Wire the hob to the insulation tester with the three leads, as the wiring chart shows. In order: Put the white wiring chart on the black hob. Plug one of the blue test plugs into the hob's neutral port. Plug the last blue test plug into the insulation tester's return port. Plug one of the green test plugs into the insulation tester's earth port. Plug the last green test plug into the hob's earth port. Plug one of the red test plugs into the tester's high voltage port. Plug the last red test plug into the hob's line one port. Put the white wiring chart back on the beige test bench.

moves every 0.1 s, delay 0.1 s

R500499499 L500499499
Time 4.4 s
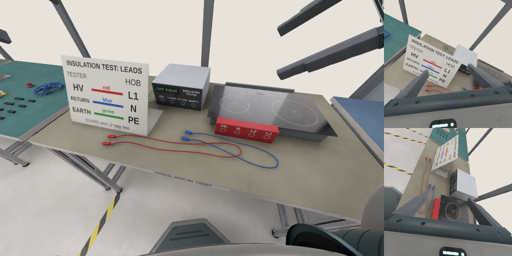C547 R547522330439566544524462590128e646539296 L418508330514563577590459518128e342514261

B500503498
B501510491
B501521482
B502532473
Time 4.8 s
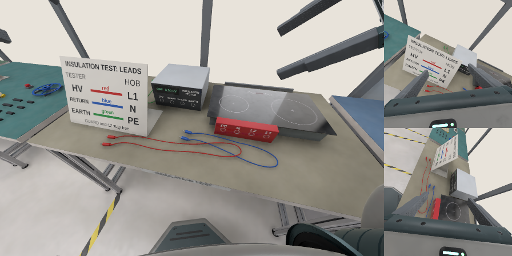C547 R547522330439566544524463590128e645539298 L418507330513563577590459518128e342514259

B503542466
B505550458
B506558452
B507564446
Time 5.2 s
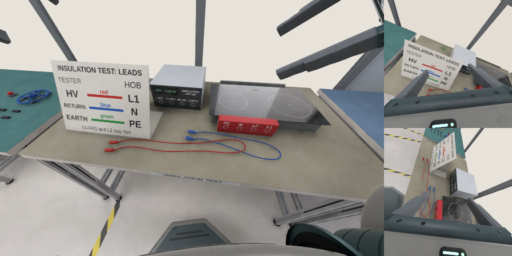C547 R547522330439566544524462590128e647539300 L418507331514563577590459518128e344514258

B507568443
B508570440
B508571440
B508571440
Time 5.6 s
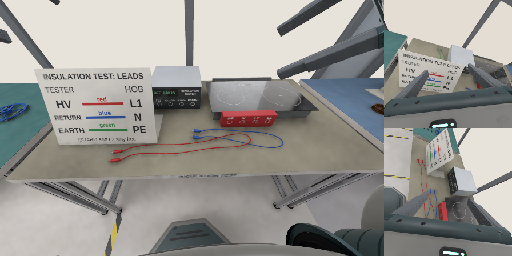C547 R548522330439566544524462590128e648539300 L418507331514563577590459518128e345514258

B507569442
B506565445
B506558451
B505551457
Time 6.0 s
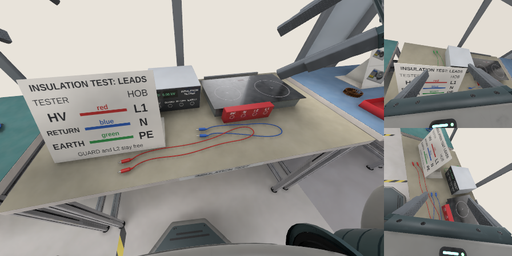C547 R548522330439566544524462590128e648539299 L418508331514563577589459518128e345514258

B504543464
B502534471
B502523480
B501512490
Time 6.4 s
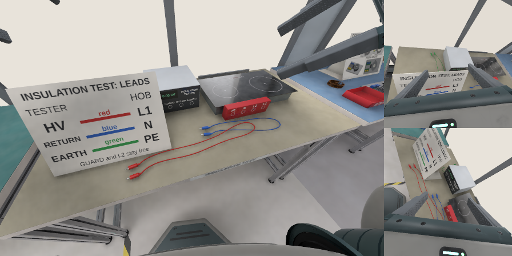C547 R548522330439566544524462590128e647539298 L419508331514563576589459518128e344514260

hold
L503499499
hold
hold
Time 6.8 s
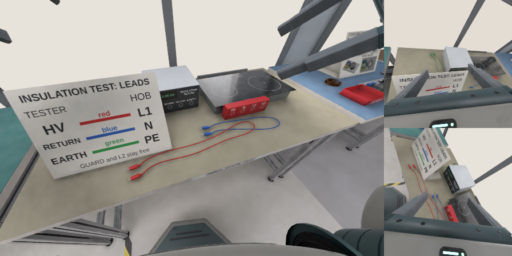C547 R548522330439566544524462590128e646539296 L419507330514563577590459517128e342514261

hold
L492506493500505499490
L484512487500510499473
L472522478501518498500
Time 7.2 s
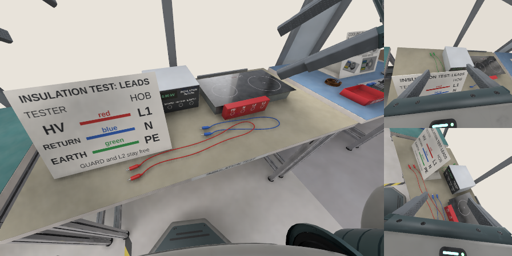C547 R547522330439566544524462590128e646539296 L418508330516563576590459515104e342514260

L463528471501523498482
L458533467501526497500
L456534466500527497486
L456535468500528497500
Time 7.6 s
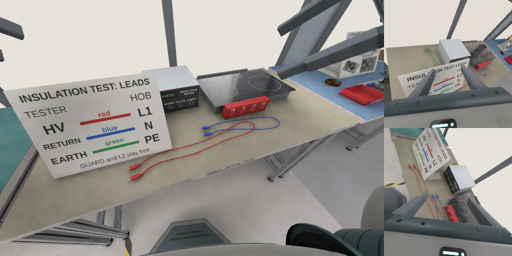C547 R548522330439566544524462590128e646539297 L406518321536562570590457492070e333532241

L456537470501528497490
L455540474501528497500
L454541477501528497493
L454543482501528498500
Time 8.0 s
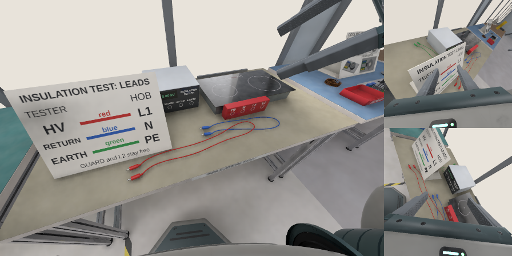C547 R547522330439566544524462590128e646539297 L391531312559559555581453464052e331546217

L454545486501528498500
L454546490500527498500
L454547494500526498500
L455548498500525499500
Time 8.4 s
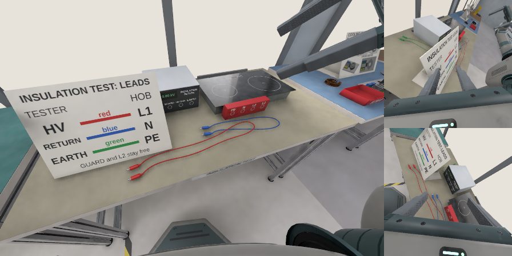C547 R547522330439566544524462590128e646539297 L375546307575557534563451440052e331549210

L456549500501525499503
L460551502501525499500
L467553503500525499500
L488553504500522499495
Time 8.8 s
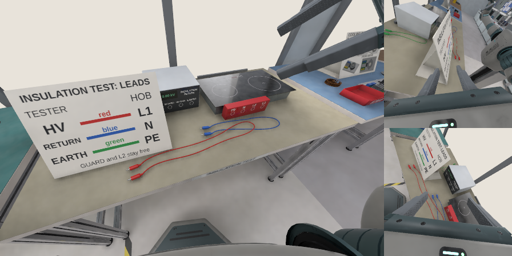C547 R548522330439566544524462590128e646539297 L360563308584554512542450424055e330549220

L509549504500517500500
L524537503500511501500
L527524502
L522512501
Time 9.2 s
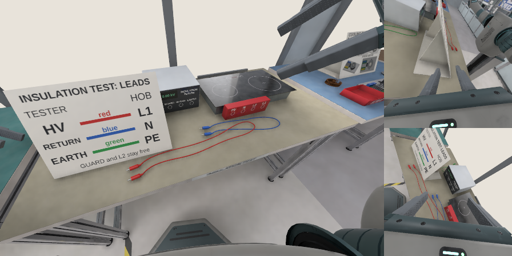C547 R548522330439566544524462590128e646539296 L362578309585553496527450418050e330550231

L515506501
L508502500
L504501500
hold
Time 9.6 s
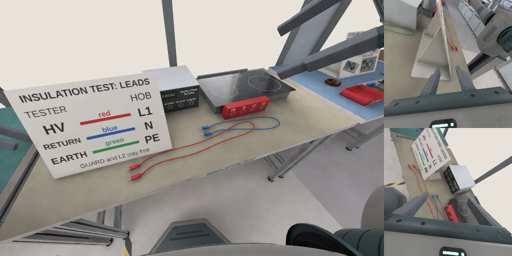C547 R548522330439566544524462590128e646539297 L366581309584553495527450418050e330551230

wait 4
L501498499
L502497498
hold
hold
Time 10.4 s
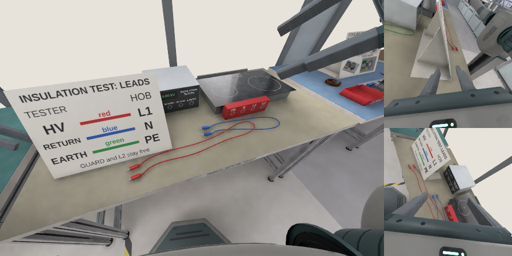C547 R547522330439566544524462590128e646539297 L367581309584553495527450418050e330551230

hold
hold
L510505499500500500494
L520511499500500500486
L531517498
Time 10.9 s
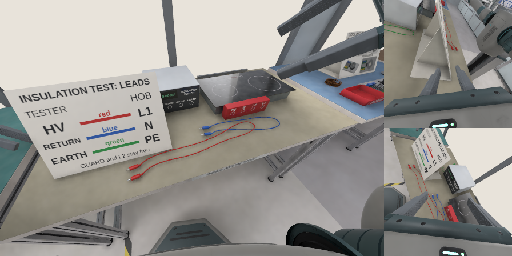C547 R547522330439566544524462590128e646539297 L367581309584553495527450418044e330551230

L535519497500500500495
L533518497
L529516498
L521511499
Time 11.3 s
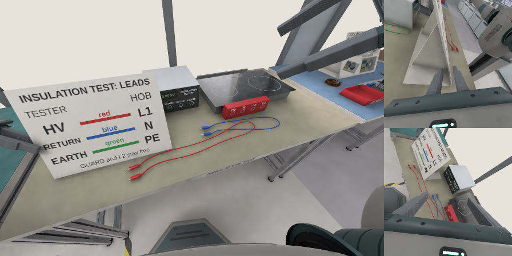C547 R548522330439566544524462590128e646539297 L378587309584553494526450418031e330551228

L514507499
L507503499
L503501499500500500503
hold
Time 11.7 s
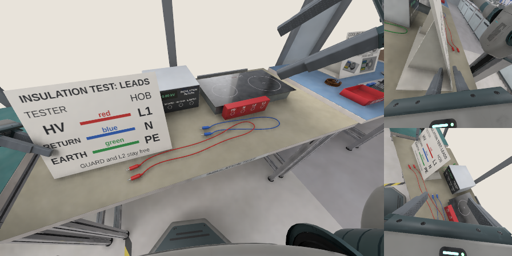C547 R547522330439566544524462590128e646539297 L383591308584553495526450418031e330552227

L501499499500500500469
hold
hold
hold
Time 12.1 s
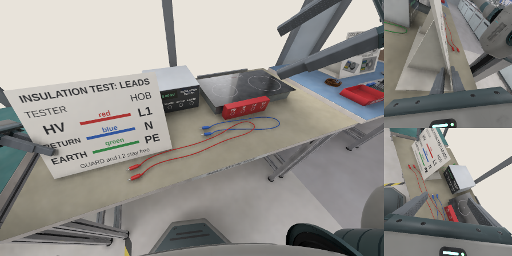C547 R547522330439566544524462590128e646539297 L383591308584553495526450418005e330552227

hold
hold
L500488500
L501474500
L501457499
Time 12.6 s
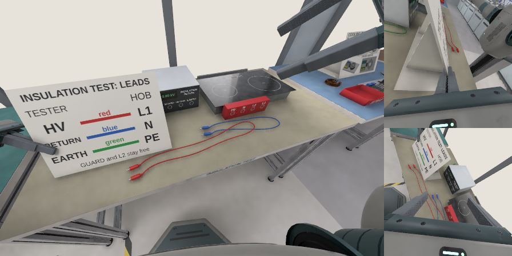C547 R547522330439566544524462590128e646539297 L383590308585553494526450418003e330552227

L502446499
L503439499
L505438501
L510438504
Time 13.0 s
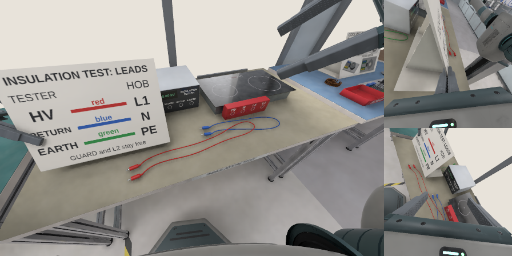C547 R547522330439566544524462590128e646539297 L383575308583555494528450418003e330550228

L517441508
L527446514
L537453520e504491533
L547463525e505489537
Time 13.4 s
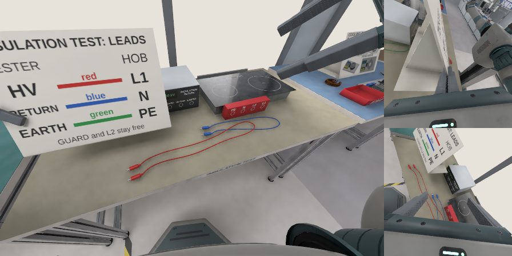C547 R548522330439566544524462590128e646539297 L388556311583555495528450418003e331548235

L554473529
L558484532
L560492534
L561497535
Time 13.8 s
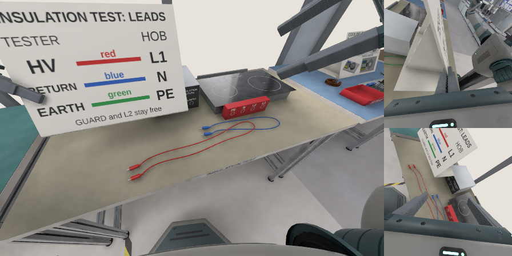C547 R547522330439566544524462590128e646539296 L404546320583555494528450418003e333544248

L562498535
L562499535e517494547
L562498535
L562499535502500498500
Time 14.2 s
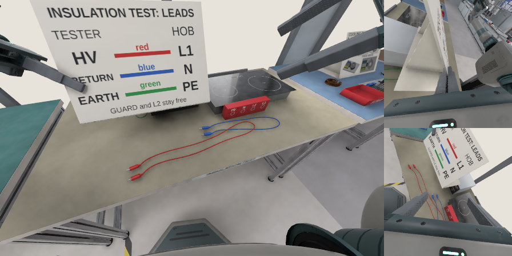C547 R548522330439566544524462590128e646539296 L424545332584555494527449418003e337542264

L561499535
L561499535
L561499535
L562499535e534493548
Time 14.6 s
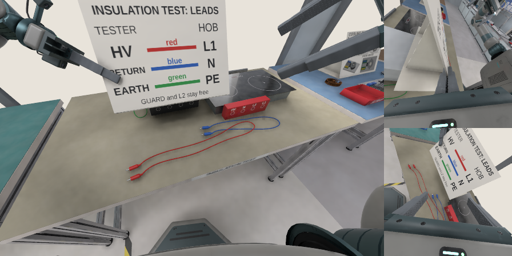C547 R547522330439566544524462590128e646539296 L445545344584555495528450418003e346539281

L562499535
L561498536
L561499536
L561499536
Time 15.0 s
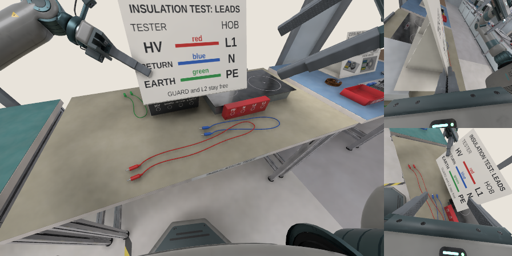C547 R548522330439566544524462590128e646539296 L465545355584555494527450418003e358536297

L561499536501499498500
L561499536
L561499536e554496537
L560499535e557496535
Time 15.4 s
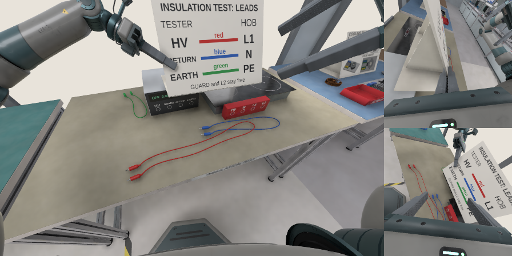C547 R548522330439566544524462590128e646539296 L486545367584555494528449418003e374534311

L560499535e559497532
L560499536e563499530
L560499536
L560499536
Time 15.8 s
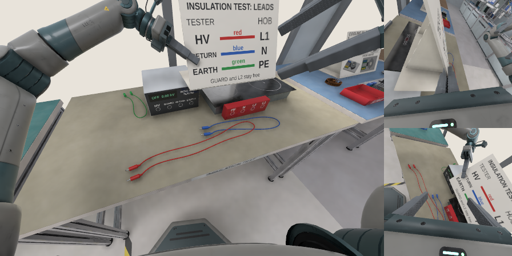C547 R548522329439566544524462590128e645539296 L506545379584555494528449418003e394531322

L559500535
L555508533
L549519529
L534534521
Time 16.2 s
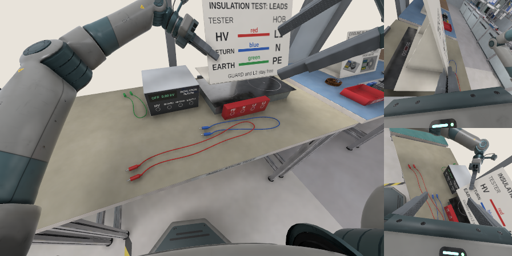C547 R547522329439566544524462590128e645539296 L526546391584555494527449418003e418531330

L520545513
L507551506
L501549502
L498542500
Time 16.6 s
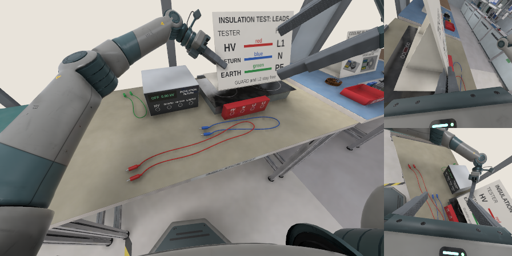C547 R547522329439566544524462590128e645539296 L536559397584554495528450418003e429538332

L499533499
L499522499
L499514498
hold
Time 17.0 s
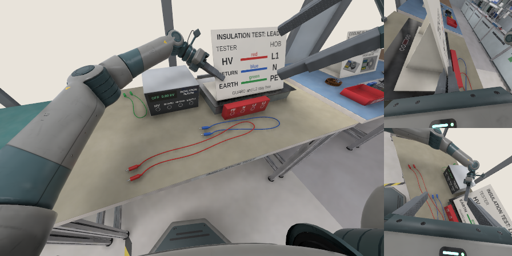C547 R547522329439566544524462590128e645539296 L536572397584554495528450418003e428546333

hold
L499500499
hold
hold
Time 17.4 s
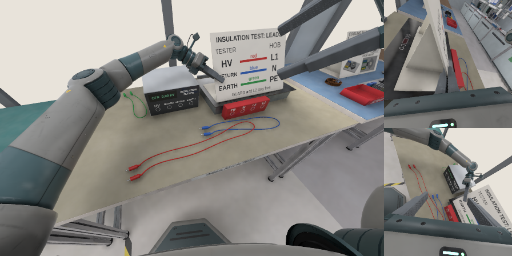C547 R547522329439566544524462590128e645539296 L536574397585553496527450418003e427548333

hold
L499500498500500500527
hold
hold
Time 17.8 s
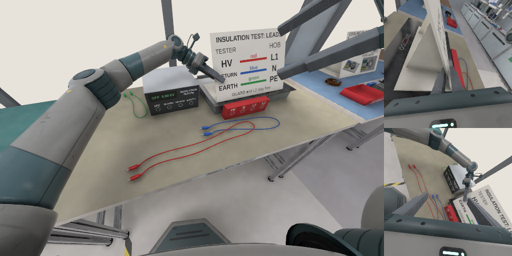C547 R547522329439566544524462590128e645539296 L536574397585553496527450418028e427548333

hold
R497505500499499499492 L494495499
R493516504498498498500 L484489499
R487531510495496497486 L470481500
R482546515493494496500 L455474500500498501500
